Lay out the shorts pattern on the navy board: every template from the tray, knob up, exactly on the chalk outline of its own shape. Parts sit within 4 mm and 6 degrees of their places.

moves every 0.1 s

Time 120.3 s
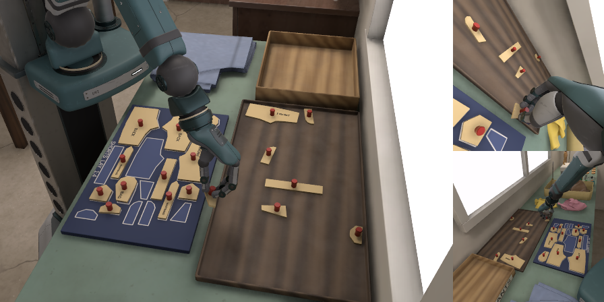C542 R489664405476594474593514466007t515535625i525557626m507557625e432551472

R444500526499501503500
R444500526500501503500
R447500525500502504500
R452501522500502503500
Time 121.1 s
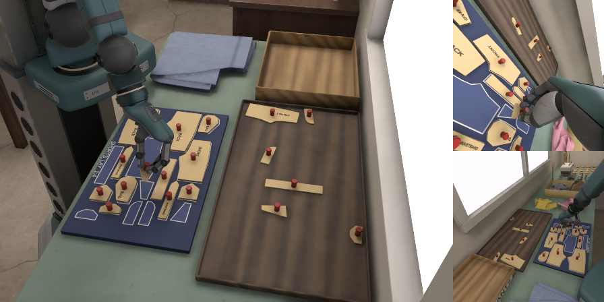C542 R456664422470591473591519463006t515535625i525557626m507557625e413541489

R496502500
hold
hold
hold
R500511500498503496500
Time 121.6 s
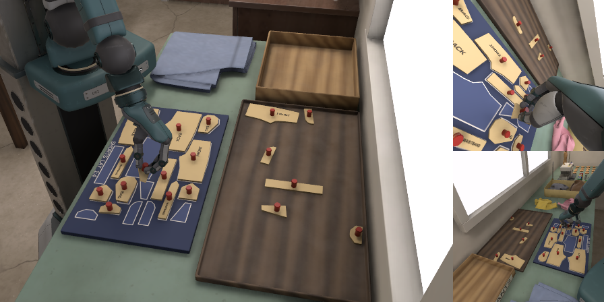C542 R455665422469591473591520462006t515535625i525557626m507557625e413541489

R499521500496506493500
R499521501497504495500
R500515501
R500509501
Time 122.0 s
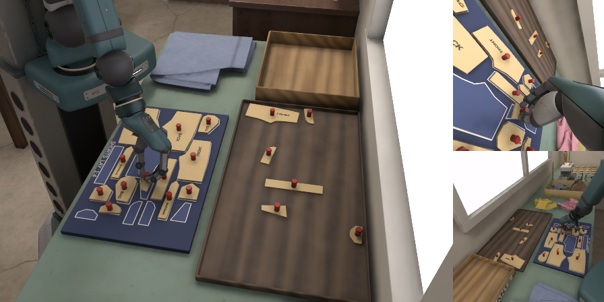C542 R455672422474592471590512457006t515535625i525557626m507557625e417543483

R500505500
R498504498500501500500
R497504497
R497503497500501500500t500501499i499500499m500501500
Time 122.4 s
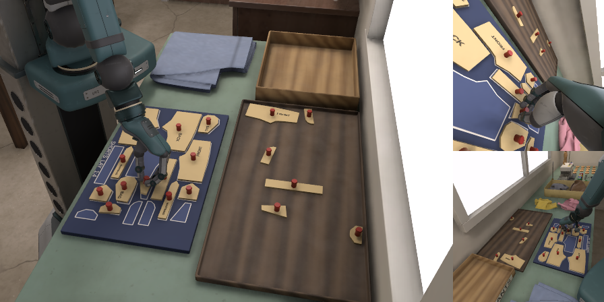C542 R455675421473592472589512456006t515535625i525557626m507557625e418544481

R498502498t500497500i500504500m500504501
R498501498500501500500t500495500i500506500m500506501
Rt500495500i500506500m500505500
R499500499
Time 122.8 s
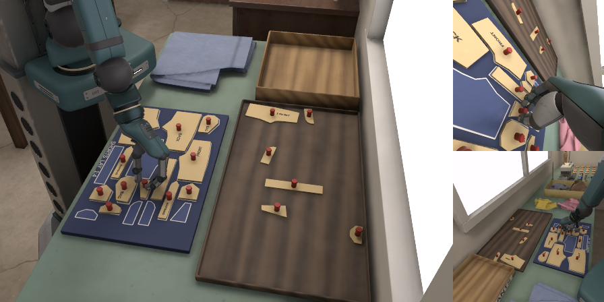C542 R454675420473592472589512455016t515531625i524562626m507562626e418544480

hold
hold
hold
R500496500
R500491500
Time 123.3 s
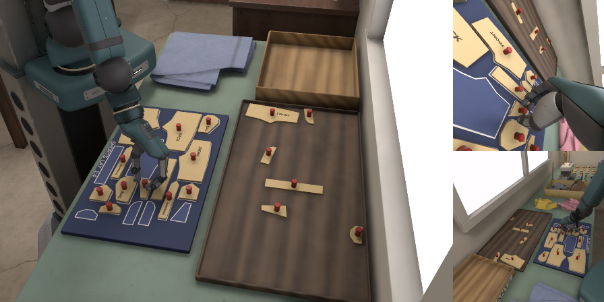C542 R454675420473592472589512455018t515530624i524564625m507563625e418544480

R500485500
R502483500t501502500i500499500
R510488503502500499500t500501500i500498500m500499500
R521495508504499498500
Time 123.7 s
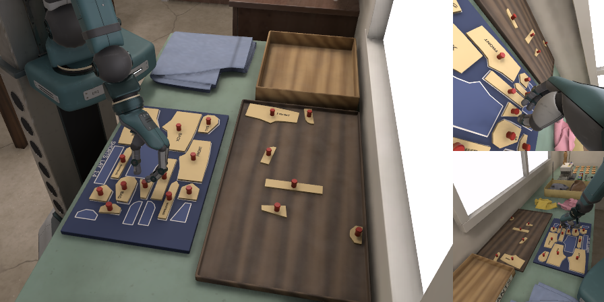C542 R455669421474593473589512455017t515531624i524563626m507563625e415542485

R536499512507499498500
R547500516509499498500
R555500519511499498500
R558500521511500499500
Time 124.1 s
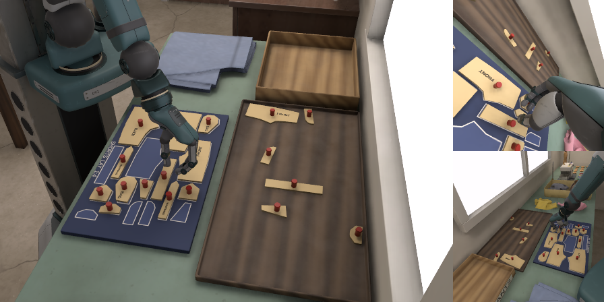C542 R473668427476596484590515459016t515531624i524562625m507563625e421544484

R560500522511501500500
R561500523511502500500
R561500523510503501500
R560500523510503502500
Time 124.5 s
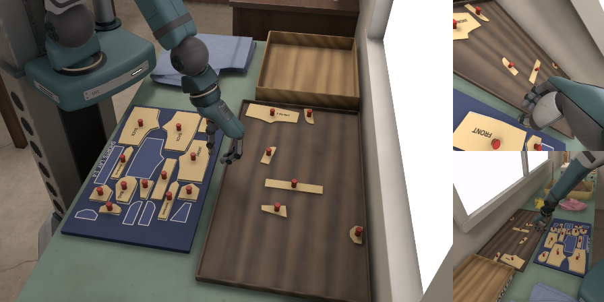C542 R498668436475597500589523459016t515531624i524562625m507563625e434548481

R557500522509504502500
R551501520508505502500
R540501516506504502500
R529501511504503501500
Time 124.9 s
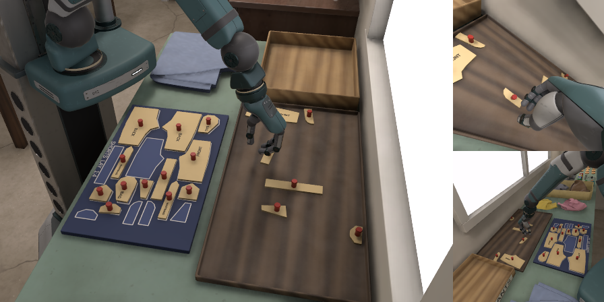C542 R518669444471595513585531457016t515531624i524562625m507563625e446555480

R518501507
R509501504501501500500
R504500502
hold
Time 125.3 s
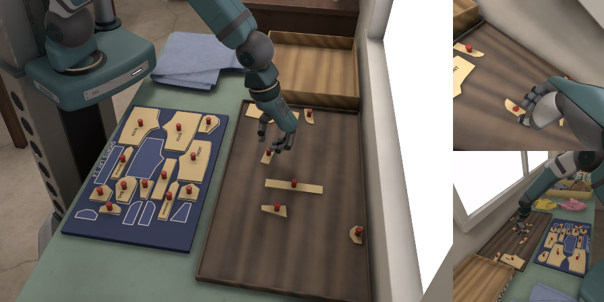C542 R524669446471595515584533456016t515531624i524562625m507563625e450557480

hold
hold
R501506504500499500500
R502512507500498500500
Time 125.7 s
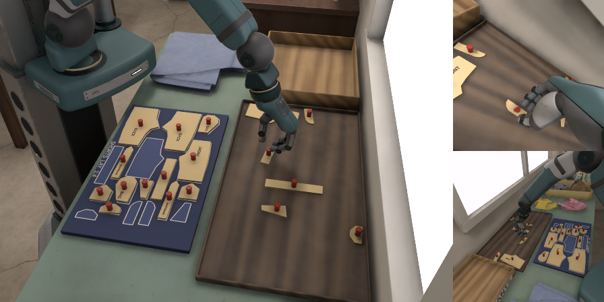C542 R524671447471595515584533457016t515531624i524562625m507563625e450558480

R502515506
R501515502
R500513500
R500509500
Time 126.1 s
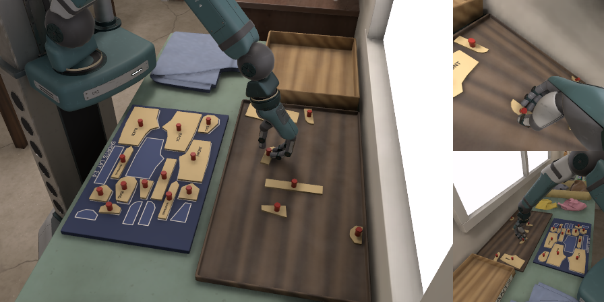C542 R524676448471595515585533458016t515531624i524562625m507563625e453560479

hold
hold
R500500500t500505500i500495500m500495500
hold
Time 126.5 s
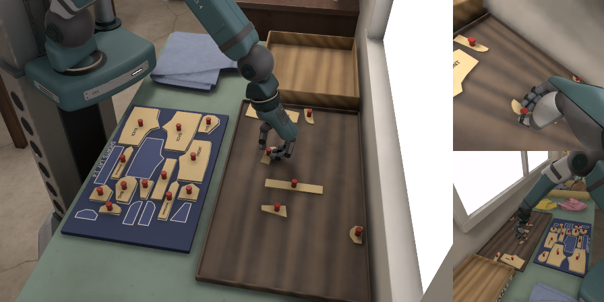C542 R524677448471595515585532458012t515533624i524560626m507560625e453560479

R500501500t500505500i500494500m500495500
Rt500499500i500499500m500495500
Rt500501500i499499500m500499500
Ri499499499m500501500
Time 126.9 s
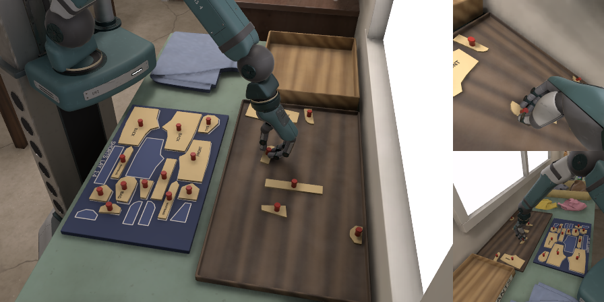C542 R524677448471595514585532458008t515534625i524557626m507557625e453561479

Rt500503499
hold
hold
hold
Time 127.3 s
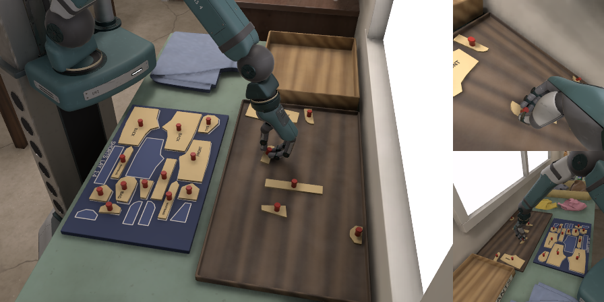C542 R524677448471595514585532458007t515535624i524557625m507557625e453560479

R500496500
R500491500
R500483500
R499478499
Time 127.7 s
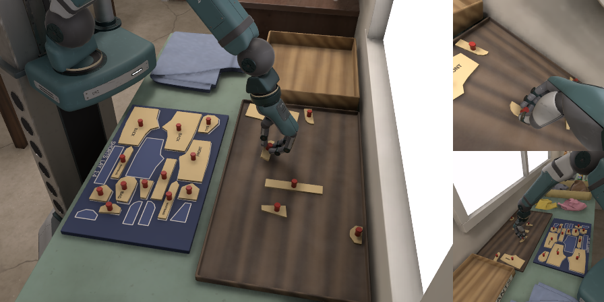C542 R524672448471595514585532458007t515535624i524557625m507558625e452559480

R491478494499498500500
R480482488498497500500
R467490481497496501500
R458496475496495502500
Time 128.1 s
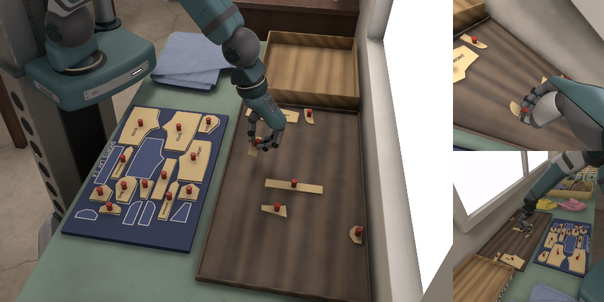C542 R514666442470595509586531461007t515535624i524557625m507558625e444554480

R452499471495495502500
R449499469495495503500
R448498468495495504500
R449498467496495504500
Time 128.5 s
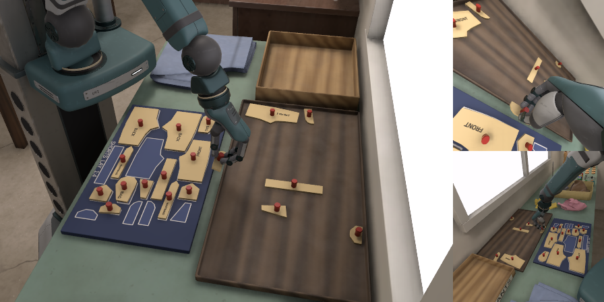C542 R493666429466594500588532465007t515535624i524557625m507558625e434549479

R448499467496496505500
R447499467497497505500
R447499467498497506500
R448499467498497506500
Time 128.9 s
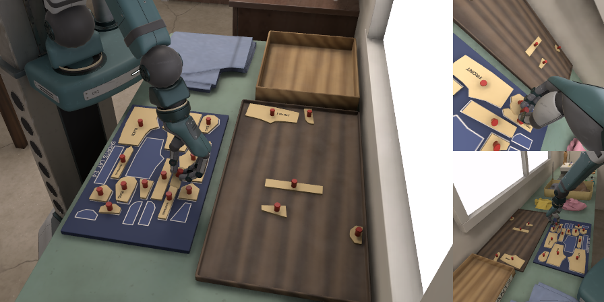C542 R472665416459591495587537467007t515535624i524557625m507558625e426547476

R450500468498497506500
R454500471499497505500
R463500476500498504500
R472501482500499503500
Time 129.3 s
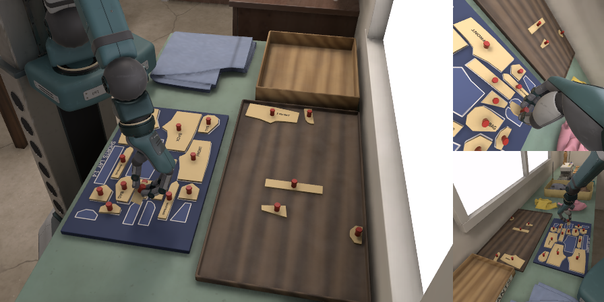C542 R455665405453588492585543470007t515535624i524557625m507558625e421547473

R483502489500499502500
R491502494
R496501497
hold
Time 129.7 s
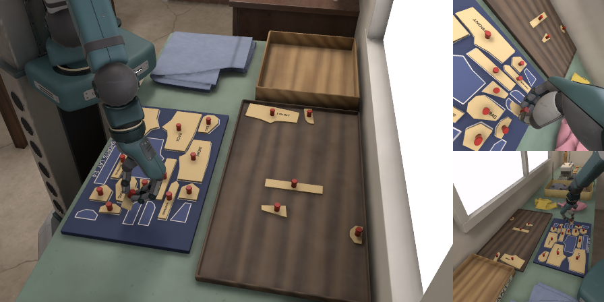C542 R451666403452587492585544470007t515535624i524557625m507558625e420548471

hold
hold
R500504501495501497500
R500508503489502494500
R500509505487503492500
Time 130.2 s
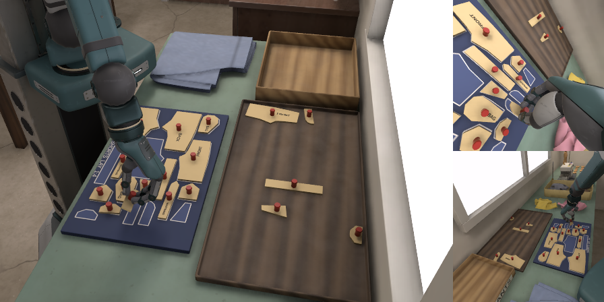C542 R451667403456589486586538466007t515535624i524557625m507558625e419547473

R501509505488503492500
R501511503492502495500
R500511501
R500509500
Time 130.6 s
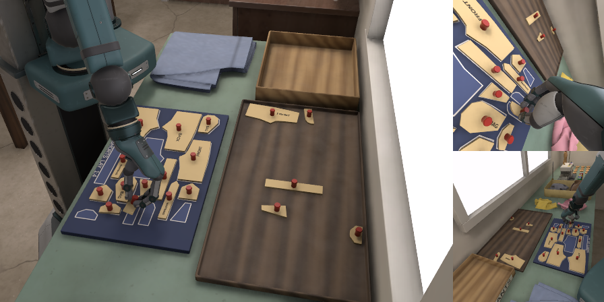C542 R452672404462590476588526460007t515535624i524557625m507558625e419547473

R500505500500500500500
R499503499
R498503498
R497504497500501500500
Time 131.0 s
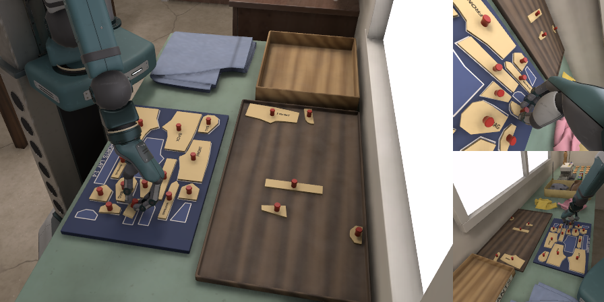C542 R451674404462590476588526460007t515535624i524557625m507558625e420547472

R497504498
R497504498500501500500t500501500
Rt500499500i500501500m500501500
R498500498500501500500t500496500i500504500m500503500
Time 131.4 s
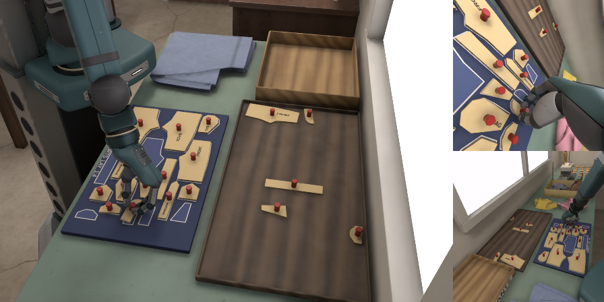C542 R450675403462590477587526459007t515535624i524557625m507559626e420548470

R498498498t500495500i500505500m500505500
R499498499i500505500m500505500
Rm500503500
hold
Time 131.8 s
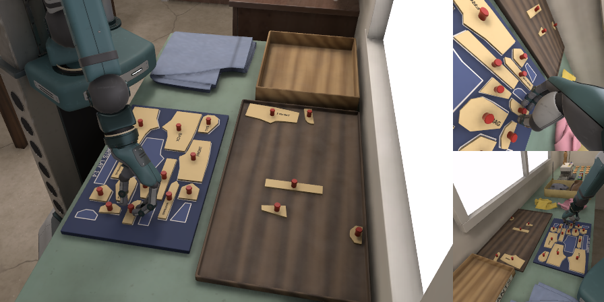C542 R450675402462590477587526458017t515530624i524563625m507564625e420548470

Ri500501500
R500499500
R500496500
R500492500
R500486500
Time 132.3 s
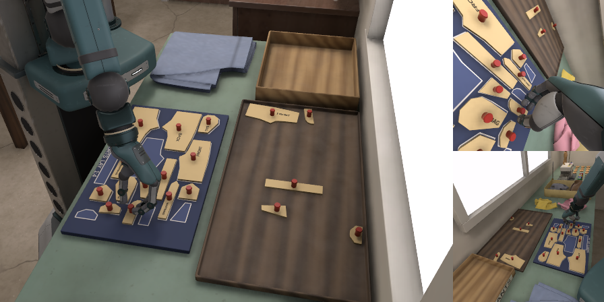C542 R450673402462590477587526458018t515530624i524564625m507564625e419547472

R502483500i500501500m500499500
R511487500502501499500t501504499i500499500m500497499
R523495499504502498500t501500500i500501500m500499500
R538500498507503497500t501504499i500499500m500498499
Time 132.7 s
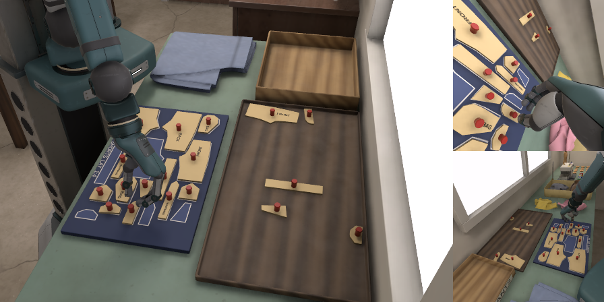C542 R454668402463591480587526458015t515532624i524563625m507562625e419546474

R550501499508505497500t501508498i500497499m500497499
R558500499509506497500t501510497i499495499m499495498
R562500499510507497500
R564501500510509498500t499493502i500501501m500503501
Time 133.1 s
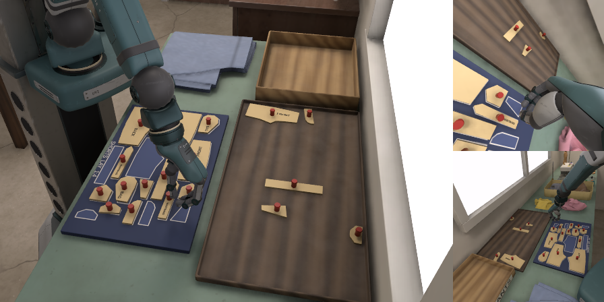C542 R477668402466594496584529454003t516540621i523560624m506558623e430552468

R564501500509509498500i501503501
R564500500509510499500
R562500500509511499500
R558500500508510500500
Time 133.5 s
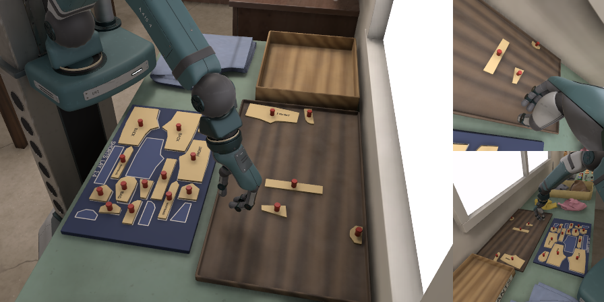C542 R504668402467593514577535447015t515532624i524562625m506562625e444563461

R554500500506509500500
R542501500505508500500
R530501500503506500500
R518500500502504500500
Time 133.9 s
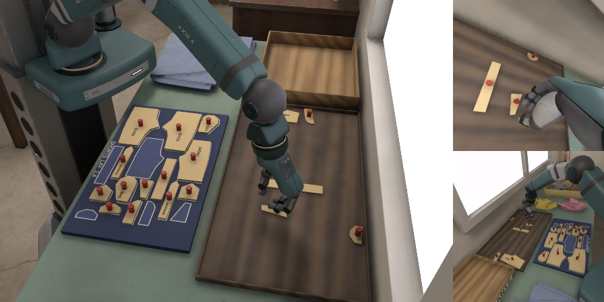C542 R522669403469591525570540441016t515531624i524562625m506562625e455575458

R510500500
R504500500
hold
hold
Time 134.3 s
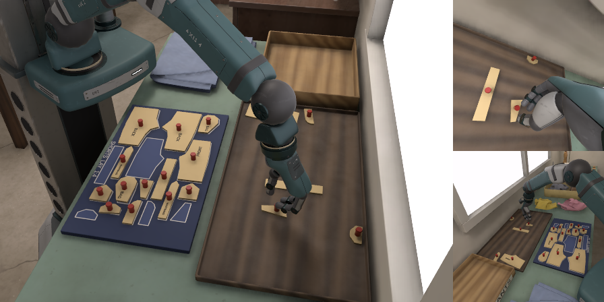C542 R525669403469591527569541440016t515531624i524562625m506562625e456577457

R503506503
R505513505
R504516504500499500500
R501515502
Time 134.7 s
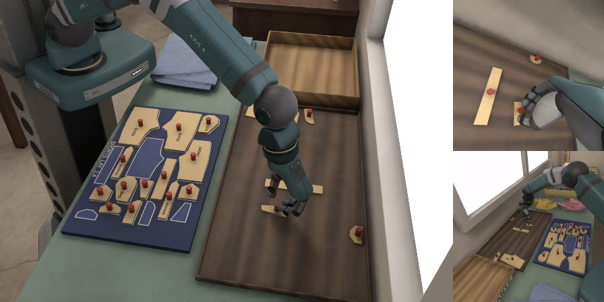C542 R526673404469591527569541441016t515531624i524562625m506562625e458579457

R500512501
R500509500
R500504500
hold
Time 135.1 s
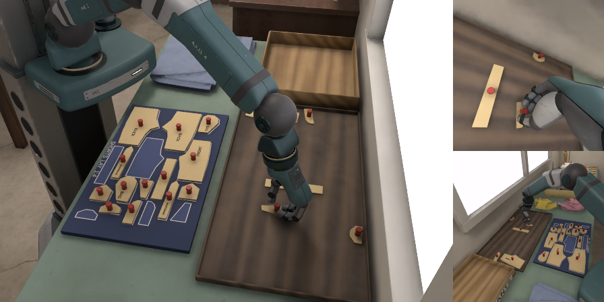C542 R526677404469591526570541441015t515531624i524562625m506562625e458580457

Rt500505500i500497500m500496500
R500501500
Ri500496500m500496500
R500501500t500498500i500496500m500501500
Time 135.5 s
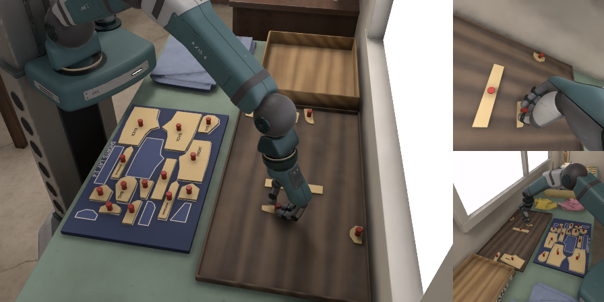C542 R526677404469591526570541441009t515535624i524559625m506559625e458580457

Rm500501500
Rt500502500i500501500m500499500
Rm500499500
hold
Ri500501500
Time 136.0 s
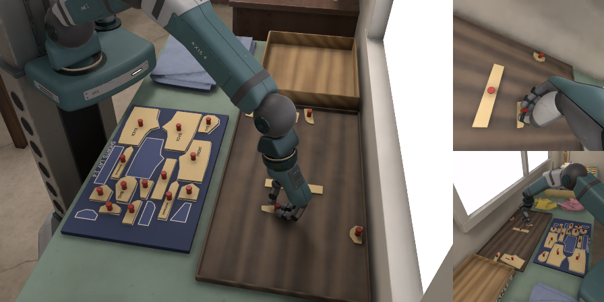C542 R526677404469591526570541441009t515534625i524558625m506559625e459580457

hold
hold
R500496500
R500491500
R500484500
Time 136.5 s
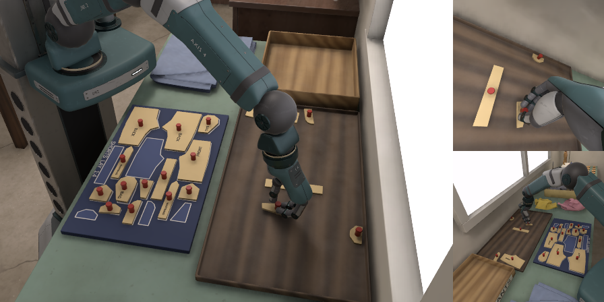C542 R526675404469591526570541441009t515535625i524559625m506559625e458579457

R498478500500501500500
R491477499501508499500i500499500
R482480497502515498500
R471488496503524497500m500498499
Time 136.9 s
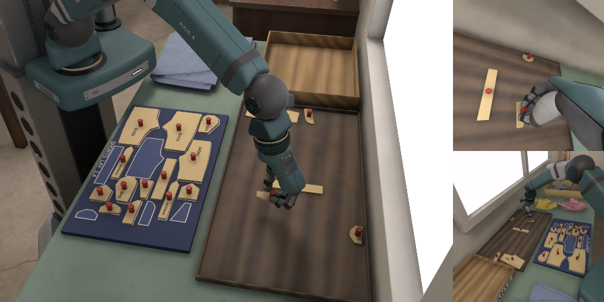C542 R521666404476591532561540432008t515535625i524558625m506559625e454573459

R462496495505532496500m500498500
R457499495506537496500t500502499
R455499494507539497500m500499500
R453499494508540498500
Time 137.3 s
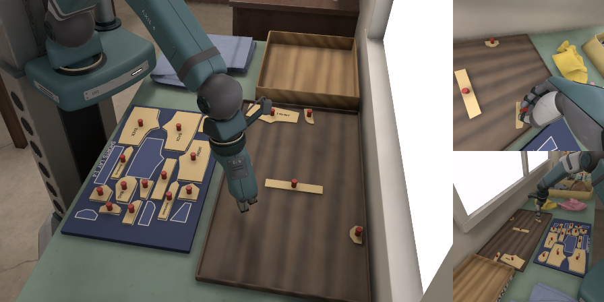C542 R504665402503589546519545413007t515535624i524558625m506558626e443564460

R452499495508541499500
R453499496508541499500t500501500
R454500496508540500500
R456500496508538501500
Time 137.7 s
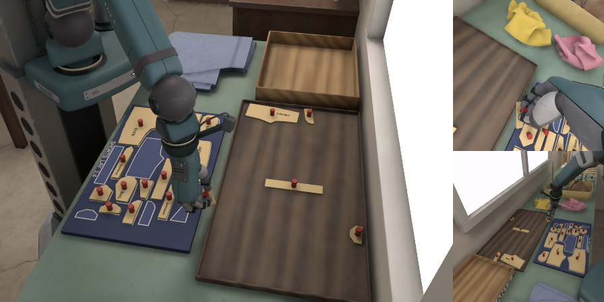C542 R486665401532583546469555422008t515535625i524558625m506558625e433557461

R460500497508535502500
R468500498506527502500
R478501499504519501500
R487501499503512501500
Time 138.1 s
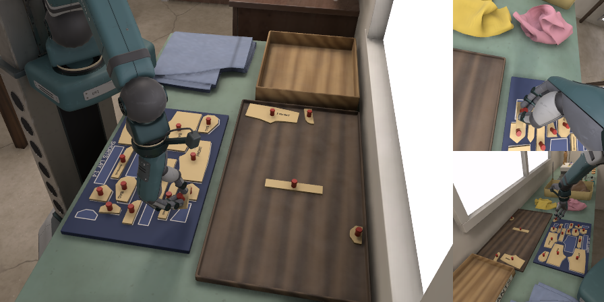C542 R474665400546580537443559443008t515535625i524558625m506558625e428554462

R493501499502506501500
R497501499
hold
R500500500500500500500
R501500500
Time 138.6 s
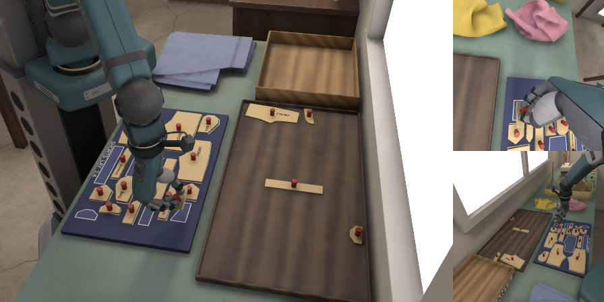C542 R473665400547580537440560446008t515535625i524558625m506558625e427554462

hold
hold
hold
R500509501499500499500
R500518501498499499500
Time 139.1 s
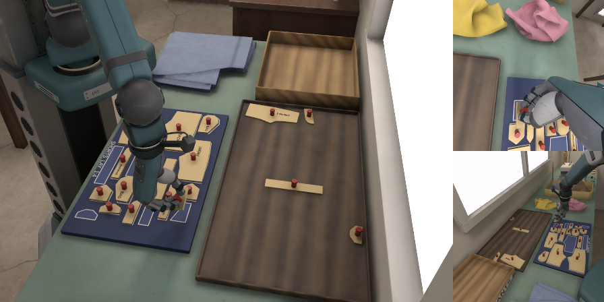C542 R473666400547580536441559446008t515535625i524558625m506558625e428555461

R500519501498499499500
R499514500
R499508500
R500504500
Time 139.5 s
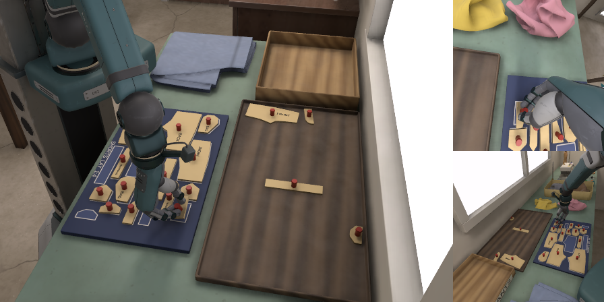C542 R473673400548580535442559444008t515535625i524558625m506558625e429557459

R500502500
R500501500
R501502501t500501500
R503503501t500499500i500501500m500501500
